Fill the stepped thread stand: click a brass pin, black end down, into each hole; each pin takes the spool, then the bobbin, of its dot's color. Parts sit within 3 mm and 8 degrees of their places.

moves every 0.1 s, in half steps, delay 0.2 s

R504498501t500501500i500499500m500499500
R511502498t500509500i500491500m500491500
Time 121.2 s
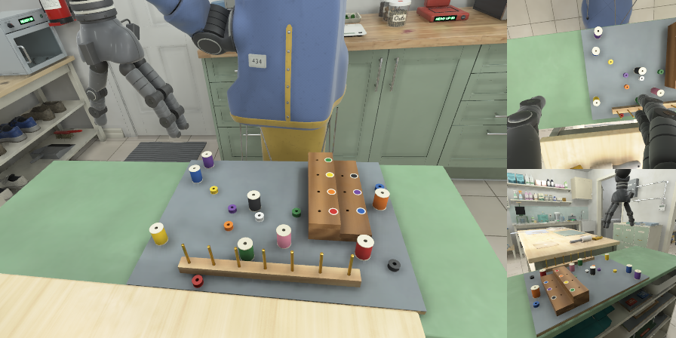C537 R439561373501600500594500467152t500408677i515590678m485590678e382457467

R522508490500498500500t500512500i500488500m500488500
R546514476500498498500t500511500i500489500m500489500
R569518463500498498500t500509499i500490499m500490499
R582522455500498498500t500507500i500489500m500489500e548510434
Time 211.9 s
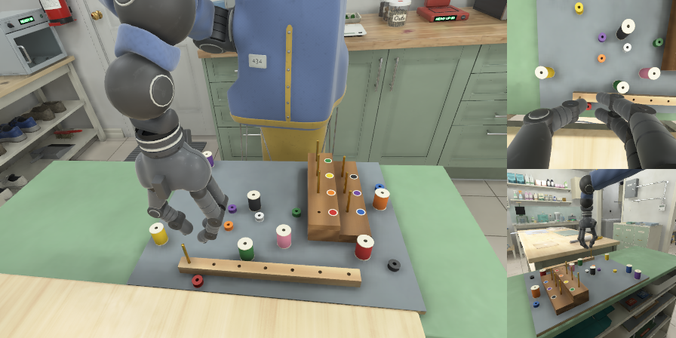C537 R462597332505600505599496484013t500481676i515517678m485517678e410476424

R489526494499500496500
R500528498
R502518500
R504512503
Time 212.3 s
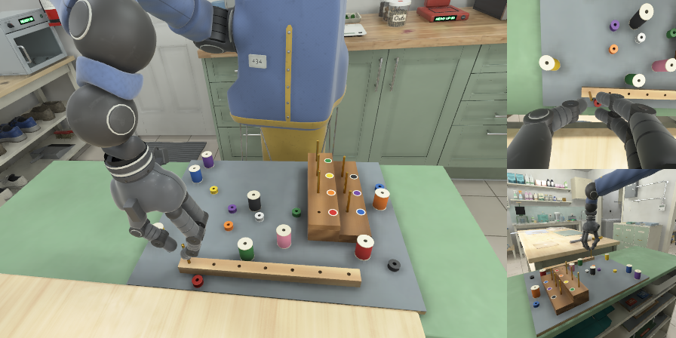C537 R457603330509599505598492484013t500481676i515517678m485517678e405481423

R502506502
R502502502
hold
hold
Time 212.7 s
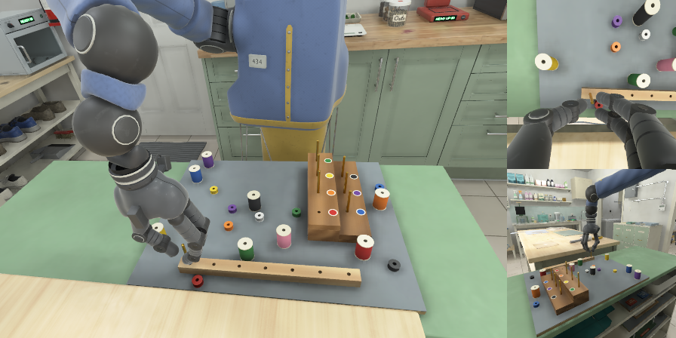C537 R457606330509600505598492484013t500481676i515517678m485517678e404482422

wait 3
Rt500504500i500494500m500495500
R504498499
Rt500504500m500495500
Rt500504500i500494499m500495500
Rt500504500i500495500m500495500
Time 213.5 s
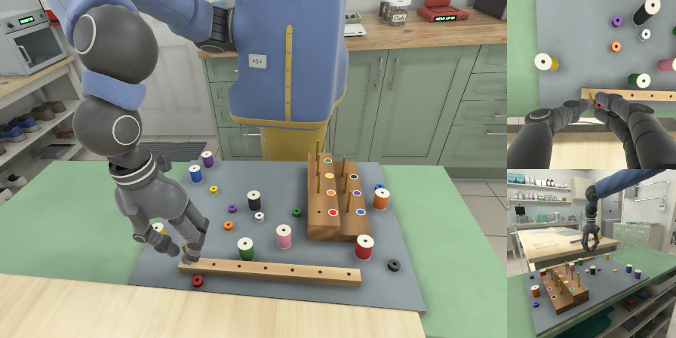C537 R458606330509600505598492484006t500484676i515512678m485513678e404482422

Rt500504500m500495500
Rt500501500i500499500
Rt500502499i500498498m500499499
R502496500t500504498i500495497m500498498
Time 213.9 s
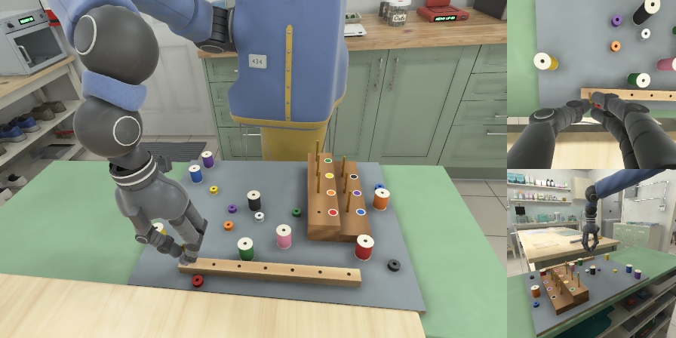C537 R458606330509600505598492484000t500488677i515509679m485508678e404482422

R502490500
R502482502t500505498m500498499
R504468503
R505456503e513480507
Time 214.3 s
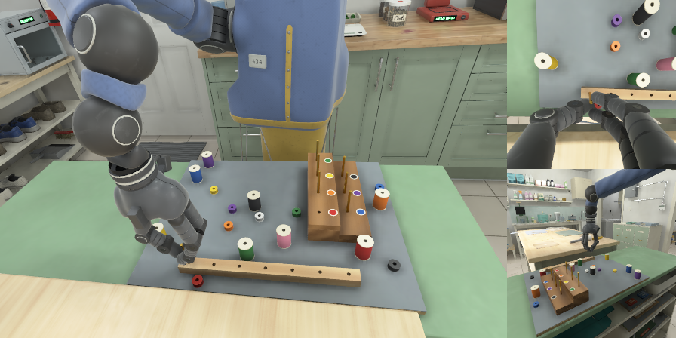C537 R458605329509600504598492484000t500489676i515508678m485506676e404482423

R515456505m500499500e517478505
R531462508
R556472517
R579476524
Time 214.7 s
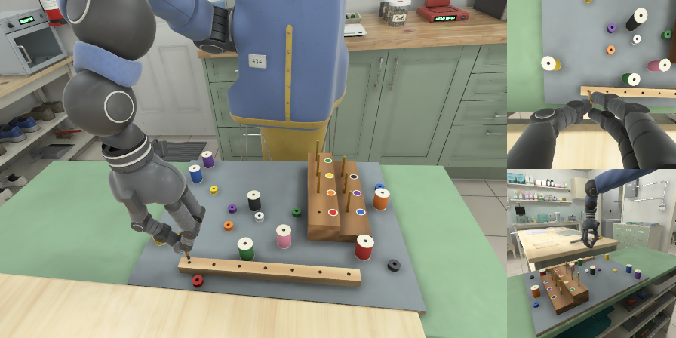C537 R460596330509600504598492484000t500489676i515508678m485505676e407476425

R592476529
R594476529e541490488
R594478529e543490488
R596480529e542494486
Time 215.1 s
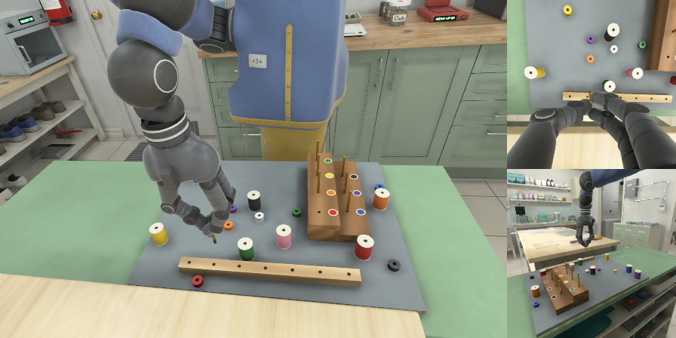C537 R477591335508600504598492484000t500489676i515508678m485505676e414473424

R596484529e542498484
R596482529e544498484
R596482529e544500484
R594484529e546500485
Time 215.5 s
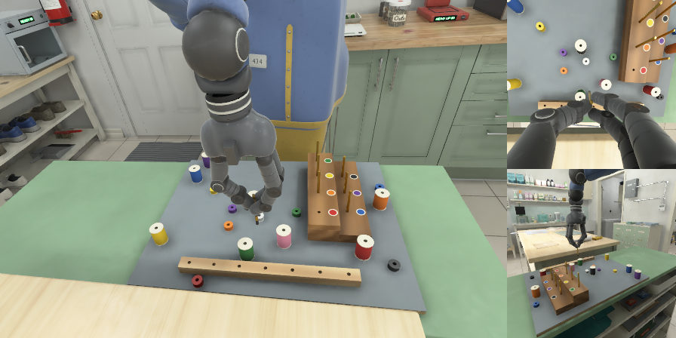C537 R498587341508600504598493484000t500489676i515508678m485505676e424471422

R587486525
R577486524
R558492518
R536496511
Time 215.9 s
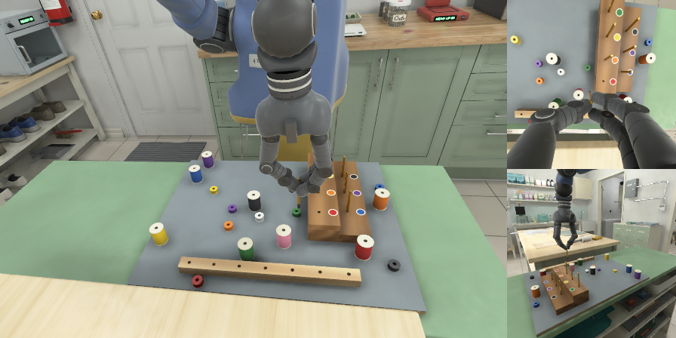C537 R517584347508600504598493484000t500489676i515508678m485505676e433470419

R517506505
R505514503
R502512500
R502506500
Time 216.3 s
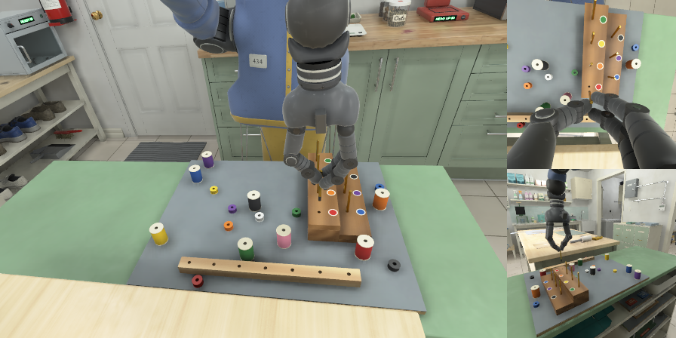C537 R524585348508600505598492484000t500489676i515508678m485505676e436472417

hold
hold
hold
hold
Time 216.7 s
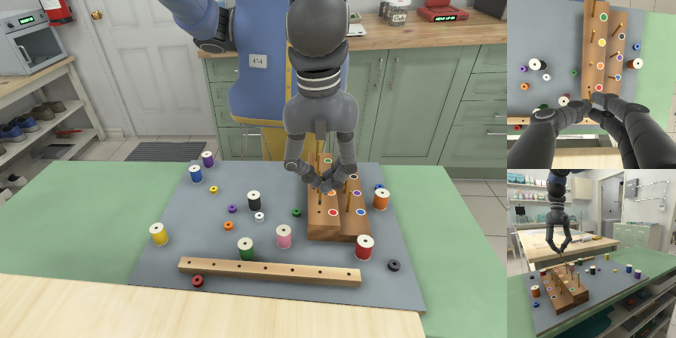C537 R524586348509600505598492484000t500489676i515508678m485505676e435472417

hold
R503510507
R504522513e499510494
R504526511
R503520505
R502516500
